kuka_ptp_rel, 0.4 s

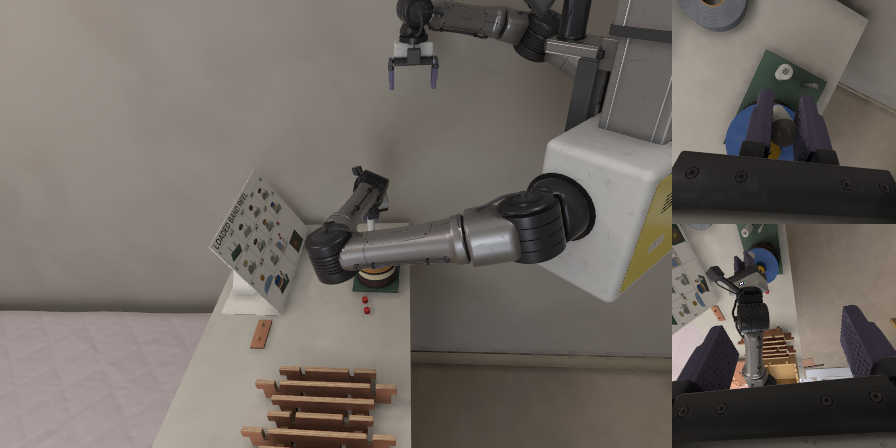R joints 114 7 -85 66 -68 103 -75, 546 29 574, -1 6 -100, -66 -75 -4, 94. L joints 70 43 -85 100 55 -57 -142, 599 164 206, 48 -25 -84, -46 -89 0, 21. Torso joints 453. Base. Camera -307 816 987, 70 -41 -59, -57 -81 -12

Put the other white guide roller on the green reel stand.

L: PTP_REL {A1 -0.58, A2 -7.18, A3 -0.81, A4 -4.76, A5 -1.34, A6 1.86, A7 -2.04}
L: GRIP(8.1)
